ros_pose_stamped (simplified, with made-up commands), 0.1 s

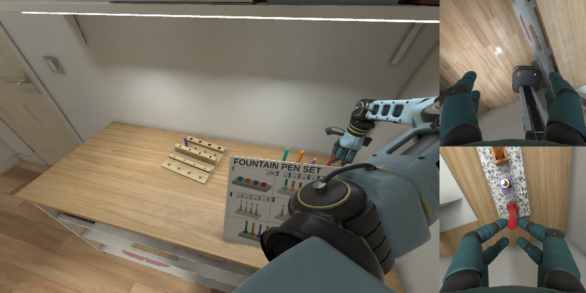R 101 -740 144, 0 0 -100, 30 -95 0, 15, tips 18 -15 131, 19 15 131, -19 15 131, -19 -15 131. L 509 213 341, 0 0 -100, 0 -100 0, 112, tips 19 66 131, 19 -66 131, -19 -66 131, -19 66 131. Base. Head -46 41. Camera 111 -62 634, 52 -54 -66, -72 -70 0
right_pose: {position: {x: 0.1013, y: -0.7402, z: 0.1441}, orientation: {x: -0.989, y: -0.151, z: -0.001, w: 0.002}}
right_gripper: {position: 0.0147}
right_thumb: {thumb_x: 0.0181, thumb_y: -0.0155, thumb_z: 0.1306}
right_index: {index_x: 0.0186, index_y: 0.0155, index_z: 0.1307}
right_middle: {middle_x: -0.0186, middle_y: 0.0152, middle_z: 0.1306}
right_ring: {ring_x: -0.0186, ring_y: -0.0148, ring_z: 0.1307}
left_pose: {position: {x: 0.5088, y: 0.2127, z: 0.3405}, orientation: {x: -1.000, y: 0.000, z: 0.001, w: 0.001}}
left_gripper: {position: 0.1117}
left_thumb: {thumb_x: 0.0186, thumb_y: 0.0661, thumb_z: 0.1310}
left_index: {index_x: 0.0186, index_y: -0.0661, index_z: 0.1310}
left_middle: {middle_x: -0.0186, middle_y: -0.0661, middle_z: 0.1310}
left_ring: {ring_x: -0.0186, ring_y: 0.0661, ring_z: 0.1310}
base: {forward: 0.0000, left: 0.0000, turn_left: 0.000}
head: {pan: -0.799, tilt: 0.721}

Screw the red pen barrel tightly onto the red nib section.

right_pose: {position: {x: 0.1007, y: -0.7398, z: 0.1438}, orientation: {x: -0.989, y: -0.151, z: -0.001, w: 0.002}}
right_gripper: {position: 0.0078}
right_thumb: {thumb_x: 0.0181, thumb_y: -0.0115, thumb_z: 0.1306}
right_index: {index_x: 0.0186, index_y: 0.0115, index_z: 0.1307}
right_middle: {middle_x: -0.0186, middle_y: 0.0112, middle_z: 0.1306}
right_ring: {ring_x: -0.0186, ring_y: -0.0108, ring_z: 0.1306}
left_pose: {position: {x: 0.5088, y: 0.2127, z: 0.3405}, orientation: {x: -1.000, y: 0.000, z: 0.001, w: 0.000}}
head: {pan: -0.797, tilt: 0.721}
